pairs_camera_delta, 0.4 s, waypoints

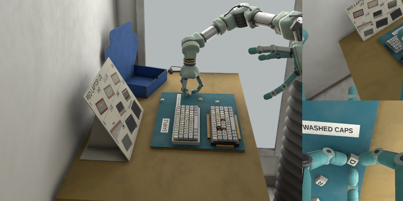R 183 -35 1866, 2 90 43, 53 -37 76, 22, tips 0 -19 133, 17 10 133, -17 10 133. L 314 -93 1100, -88 23 42, 28 -47 84, 142, tips 0 82 147, 71 -41 147, -71 -41 147. Camera 802, -2 -90 -43

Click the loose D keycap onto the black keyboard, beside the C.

R: position x=+1 y=+4 z=+3 grip=-22 thumb thumb_x=+0 thumb_y=+7 thumb_z=+0 index index_x=-6 index_y=-4 index_z=+0 middle middle_x=+7 middle_y=-4 middle_z=+0 | L: position x=+0 y=+0 z=+0 rotation rx=+0.1 ry=+0.0 rz=-0.1
